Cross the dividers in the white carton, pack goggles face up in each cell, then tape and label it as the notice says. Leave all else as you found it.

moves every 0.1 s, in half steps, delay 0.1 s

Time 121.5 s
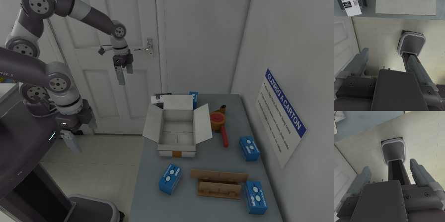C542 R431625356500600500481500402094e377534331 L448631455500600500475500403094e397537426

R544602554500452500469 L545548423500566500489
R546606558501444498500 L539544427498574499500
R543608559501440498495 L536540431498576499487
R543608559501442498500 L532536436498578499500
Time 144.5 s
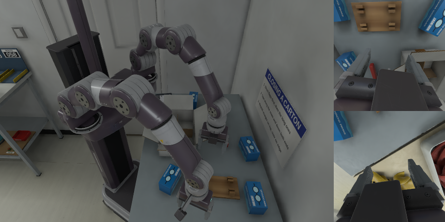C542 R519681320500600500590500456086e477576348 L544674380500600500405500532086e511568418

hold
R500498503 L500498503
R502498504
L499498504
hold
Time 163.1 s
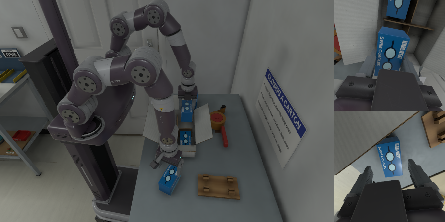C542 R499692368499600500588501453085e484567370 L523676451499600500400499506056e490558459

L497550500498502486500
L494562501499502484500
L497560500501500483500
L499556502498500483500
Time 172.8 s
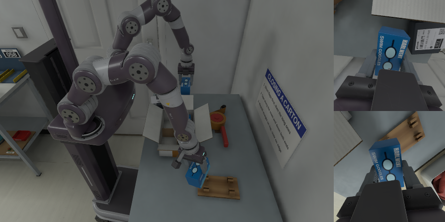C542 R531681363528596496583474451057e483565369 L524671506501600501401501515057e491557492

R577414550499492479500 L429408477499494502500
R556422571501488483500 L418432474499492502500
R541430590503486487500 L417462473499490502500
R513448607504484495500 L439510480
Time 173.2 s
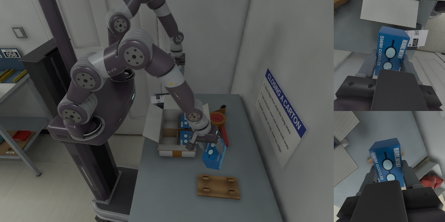C542 R545664375541591498582463457057e479558376 L509655501501600501400501510057e474542486

R491464615504482501500 L469548491499496502500
R466484618504480508500 L488544499
R446502612503480515500
R423516599501480518500 L497498498
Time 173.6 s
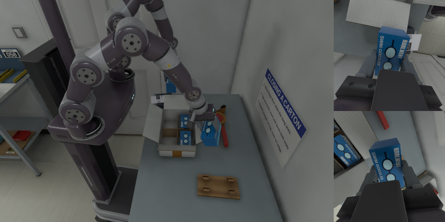C542 R542658398539592505588465467057e475553386 L503662499500600500400500507057e473543486

R406528584498480522500
R396538568497482523500
R392546558495482526500
R386552543492484529500
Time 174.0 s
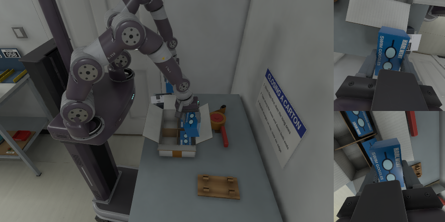C542 R524664415524597507595478479057e471552396 L503662499501600500400501507057e473543486

R385554527491484528500
R392548512490486525500
R404542503490488523500
R438526498493492515500
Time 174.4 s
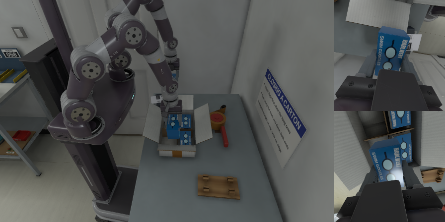C542 R502674421506600501599495491057e470555404 L503662499501600500400501507057e473543486

hold
R495500496500500503500 L498498499
hold
hold
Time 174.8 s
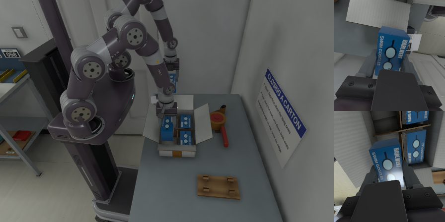C542 R497677420500600499600500493057e470557406 L503662499501600500400501507057e473543486

R498522499501500506500
R501546498503502512500
R502556497503502515500
R501554496502500514500
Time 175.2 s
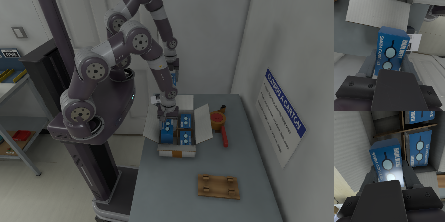C542 R498683420494600500600506492057e474561407 L503662499501600500400501507057e473543486

R497552498502500514500
R496548499501500511500
R497528498
R498508499502500501500
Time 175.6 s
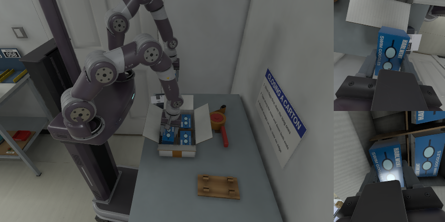C542 R498694420484599501599516493057e482572408 L503662499501600500400501507057e473543486

R498498499
hold
hold
R497502498
R497508498
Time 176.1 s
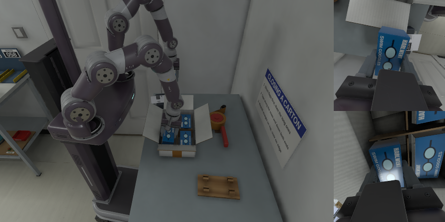C542 R498694420484599502599516493057e483574408 L503662499501600500400501507057e473543486

R497510498
R498510499
R498508499498500499500
R498508499
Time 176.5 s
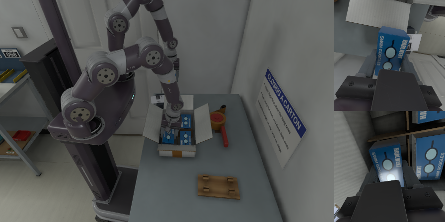C542 R498696420484599502598516493057e483575408 L503662499501600500400501507057e473543486

R498508499
R497510498
R497510498
R498510499
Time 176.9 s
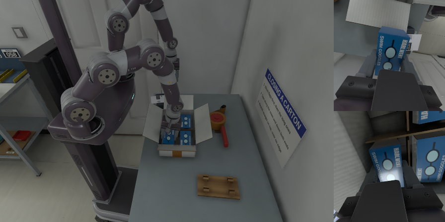C542 R498699420485599501599515493057e484577409 L503662499501600500400501507057e473543486

R500510497499500492500
R501508498499500484500
R501508498499500482500
R500508500499500482500
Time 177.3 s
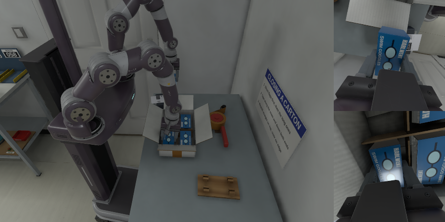C542 R498701420490599500599510493057e484579409 L503662499501600500400501507057e473543486

R498508499500500487500
R497508500501500493500
R498508499500500497500
R498498499500500500500
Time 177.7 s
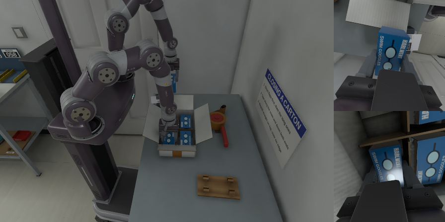C542 R499703420499600500600501492057e483579411 L503662499501600500400501507057e473543486

R498498499500500500500
hold
hold
R497498498
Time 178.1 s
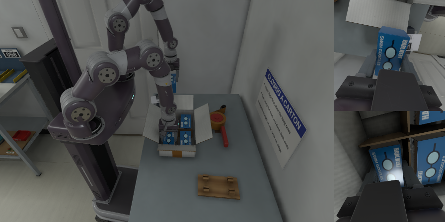C542 R499703420500600500600500493057e482579411 L503662499501600500400501507057e473543486

hold
R497498498500500500510
R498498499500500500505
hold
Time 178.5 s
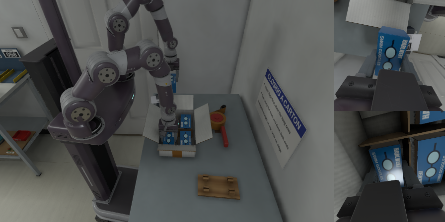C542 R499703420500600500600500493064e482579411 L503662499501600500400501507057e473543486

hold
hold
hold
R497472498 L496474479
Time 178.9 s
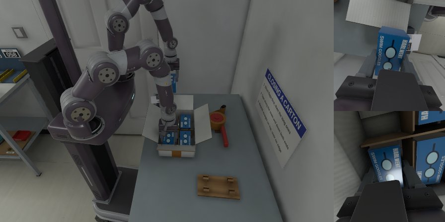C542 R499703420500600500600500493062e482579411 L503662499501600500400501507057e473543486

R497444498 L495454458
R497426498 L492470423
R496426492 L490506396
R493428467500500500500 L491534384
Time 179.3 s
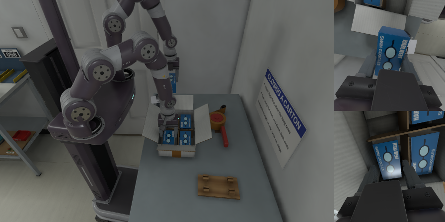C542 R498692420500600500600500493062e479571409 L502657488501600501400501507057e469539480

R488430435 L490548386
R479442407 L489556390
R472454389 L490560393497500500500
R471464381 L490556406
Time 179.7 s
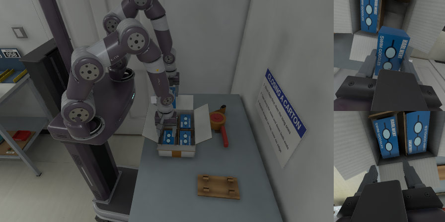C542 R496679405500600501600500493062e473558399 L502668466500600501400500507057e476544469

R473468382 L491546424
R474474396 L493526457
R477480416 L495508484
R485488451 L497500498500500500500
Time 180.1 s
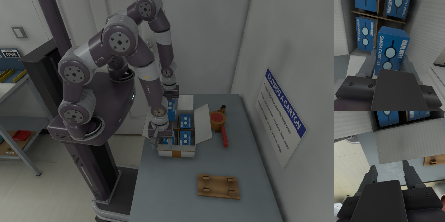C542 R491673382500600501600500493062e469550383 L501676453500600500400500507057e483551458

R495496481
hold
hold
R497498500
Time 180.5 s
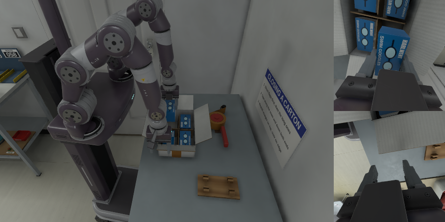C542 R490672378500600500600500493062e467549378 L501676453500600500400500507057e483551458

hold
L496510502500502503500
L496536502499502507500
L496556502500502513500
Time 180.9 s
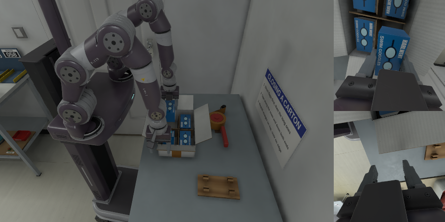C542 R490672378500600500600500492062e467549379 L500678453499600500400499508057e484552458

L497562500501502516500
L498556499501500516500
L497554500500500513500
L497538500501500508500
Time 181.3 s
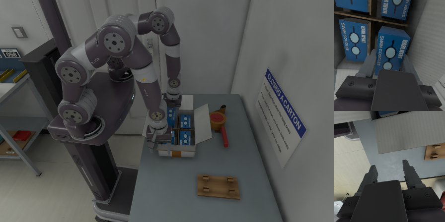C542 R490672378500600500600500493062e467549379 L500691453487599501401487509057e494564456

L497518500
hold
hold
hold
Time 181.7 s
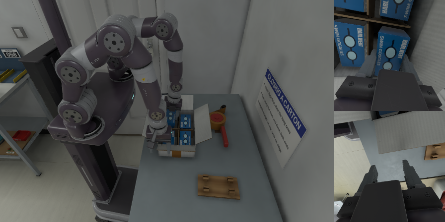C542 R490672378500600500600500493062e467549379 L500695453484599501402484509057e498569455

L499500502
L500504500
L500508500
L497510500
L497510500500498500500
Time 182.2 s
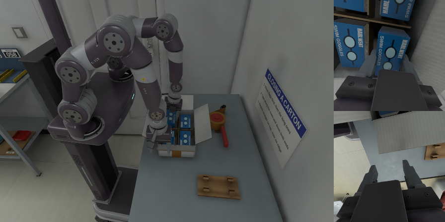C542 R490672378500600500600500493062e467549379 L500696453484599501402484509057e498570455

L497508500
L498508499
L497510500
L497510500
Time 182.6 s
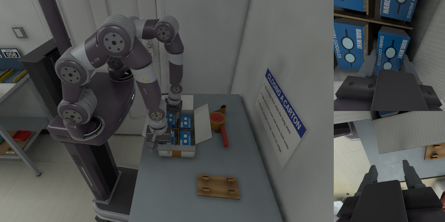C542 R490672378500600500600500493062e467549379 L500698453484599501402484508057e499573455

L499510502
L500508500499500494500
L501508498499500489500
L498508499498500483500
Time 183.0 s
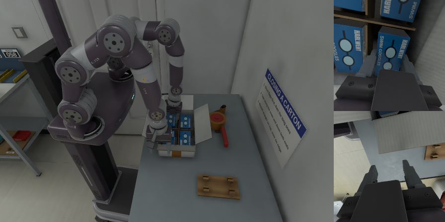C542 R490672378500600500600500493062e467549379 L500701453486599501401485508057e500575454

L497508500499500482500
L499508502499500484500
L499508502499500489500
L499510502
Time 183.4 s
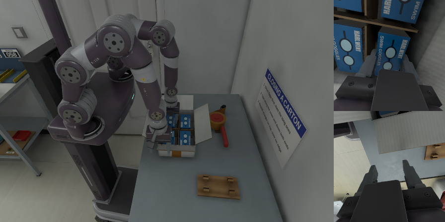C542 R490672378500600500600500493062e467549379 L500703453497600500400497508057e494576455

L498510499500500497500
L500498500
hold
hold
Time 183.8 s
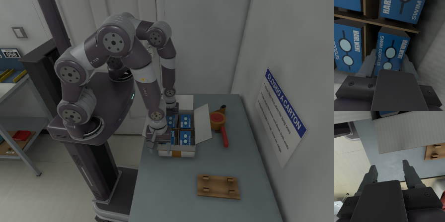C542 R490672378500600500600500493062e467549379 L500704453500600500400500508057e492577455

hold
hold
L497496500
L497498500500500500510
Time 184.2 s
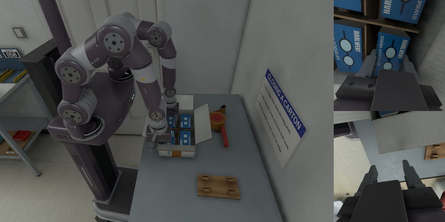C542 R490672378500600500600500493062e467549379 L501704453500600500400500508057e492577455

L497498500500500500505
hold
hold
hold
hold
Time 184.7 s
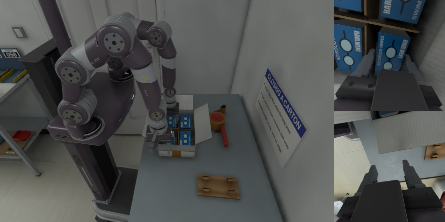C542 R490672378500600500600500493062e467549379 L501704453500600500400500508066e491577455

hold
hold
hold
hold
R527500501506498499495 L500472500
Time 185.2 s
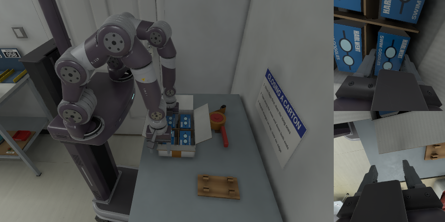C542 R490672378500600500600500493062e467549379 L500703453500600500400500508062e491577455

R559500503512496501460 L500446500
R588500505522492502460 L500430500
R602500506531490499472 L499430502500496500500
R609498506538488497500 L504434511497478500500
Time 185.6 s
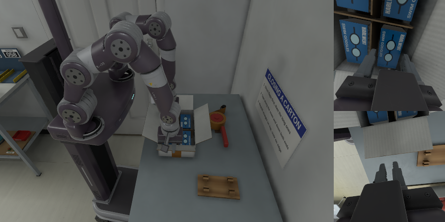C542 R503672379498599510600502497004e472552376 L501693453500600500400500508062e491568455

R609498506538488497500 L513440523493456502509
R595498505528492497500 L523448536490438503500
R576498503517496498500 L528458545489430504509
R543498503507498498500e518524494 L533466551489428504500e505476555
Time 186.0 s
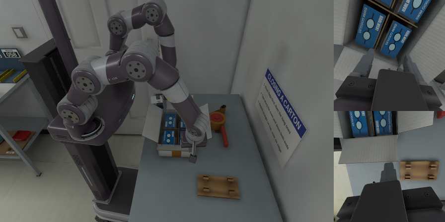C542 R524672380498595532600501504000e482563369 L504681458500600495403499475079e488557462

Re507508498 L535470553491428505509e509488530
R500498500 L534474554489428507500
L534476554488428509505
L534478554490430510500
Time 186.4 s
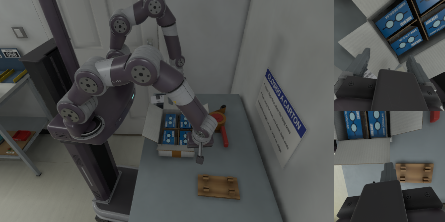C542 R528672380498594534600500505000e484566368 L512675470501599486429491430094e487553474

L537482554490430513500
L535488553490430513500
L533496549490432513500
L526508541490438513500
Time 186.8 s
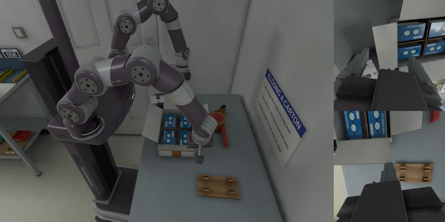C542 R528672380498594534600500505000e484566368 L519672481501598479474480406093e489553484

L520520533493448512500
L511516519497470508500
hold
hold
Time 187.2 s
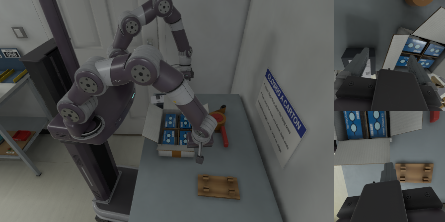C542 R528672380498594534600500505000e484566368 L523675487501597474505474403093e493557491

hold
hold
B499500499
B493503489
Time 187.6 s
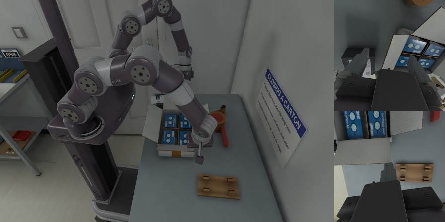C542 R528672380498594534600500505000e484566368 L523675486501597475504475403093e493557491

B484509472
B476514458
B473515455
B478511465
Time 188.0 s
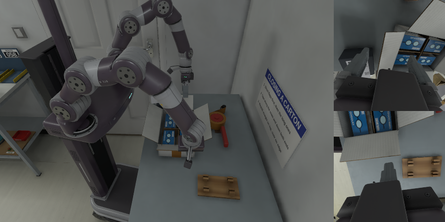C542 R517672376501594534600500496000e475566368 L521675482499597475496475403093e492557489

B489505482
hold
hold
hold
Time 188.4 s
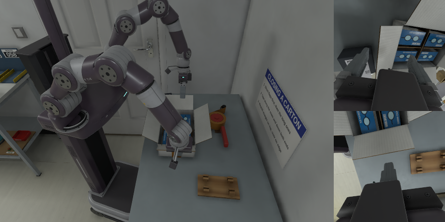C542 R510672375503594534600500492000e466566368 L520675480498597475491475404093e491557488

hold
hold
hold
hold
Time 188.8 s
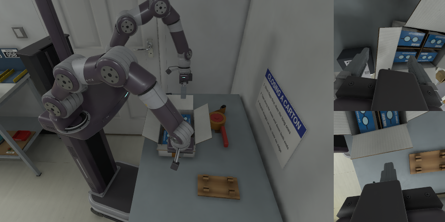C542 R511672374503594534600500492000e466566368 L520675480498597475491475404093e491557488

hold
hold
hold
R502518501500498500500
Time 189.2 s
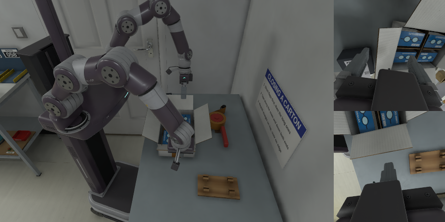C542 R511672374503594534600500492000e466566368 L520675480498597475491475404093e491557488

R510540503500496500500 L496502499
R513558510 L499520494
R509562517501498498500 L499540489
R501558521 L497552485
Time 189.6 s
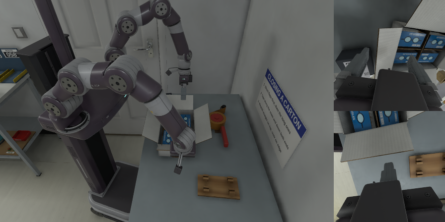C542 R513681376501594534600501494000e470572368 L520678479498597475491475404093e492559488

R498544526 L495546481
R490508538498504499500 L493506464501498498500
R487472553498506499500 L492464448
R491452564 L489442433504500498500
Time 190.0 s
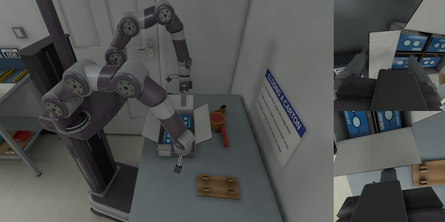C542 R513687383502594534600500492000e473578371 L520683474498597475492475403094e496564485

R497452572 L487444426506500499500
R503466571 L490462421507500501500
R507484569 L491480420510500500500
R507504566 L490498421513502500500
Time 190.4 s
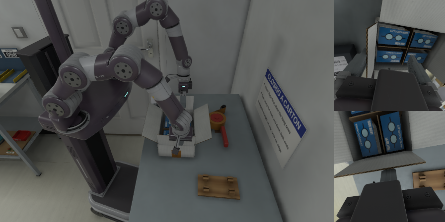C542 R513679397503594533600500491000e470570380 L518674459498598481492480402094e490555474

R504520564 L491510427514500498500
R501534554 L491518440514500498500
R501544541 L494522452512500497500
R499546524 L494522465508500499500
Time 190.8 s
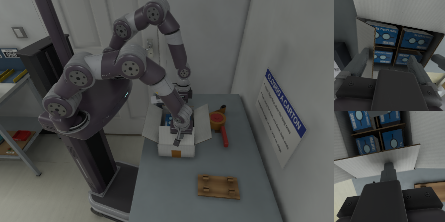C542 R514684409503594534600500491000e472573388 L517677445499600491491491401094e490556460

R497540513 L495520474506500499500
R498528503 L496520479506500499500
R497522500 L496522479506500499500
L498528480506500499500
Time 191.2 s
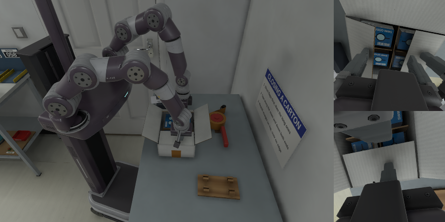C542 R514691412503594534600500491000e474579390 L516682440500600497491497400094e491560452

L496536479506500499500
L496540482
L497540488
L498534493
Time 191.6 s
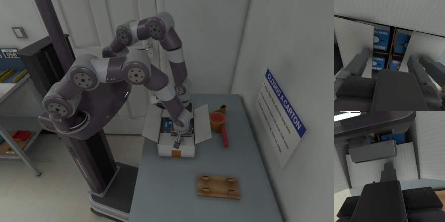C542 R514692412503594534600500491000e475580390 L516689436500600501491501400094e493566446

L498528496
L497516498
hold
hold
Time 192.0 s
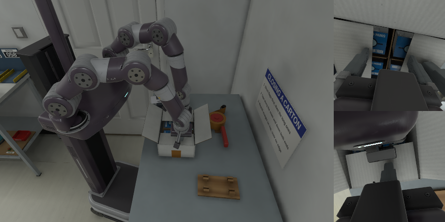C542 R514692412503594534600500491000e475580390 L516694435500600501491501400094e495571445

R488476486497500500500
R475450470490498503500
R448440447476498504500
R421442429462498506500
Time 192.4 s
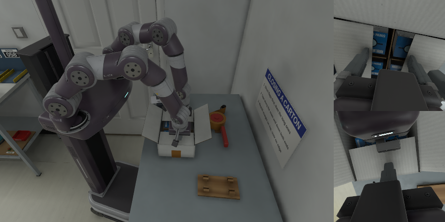C542 R511686408502596529600501492000e473575390 L516694435500600500491500400093e495571445

R407440427458498505500
R408434439460496499500
R431426472475496483500
R456418501491498465500
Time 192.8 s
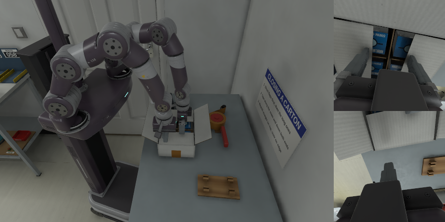C542 R493673395502600503600498493000e461557391 L516694435500600500491500400093e495571445

R492422517501498453500
R524432518505498445500
R531438522507496445500
R513434525510496445500
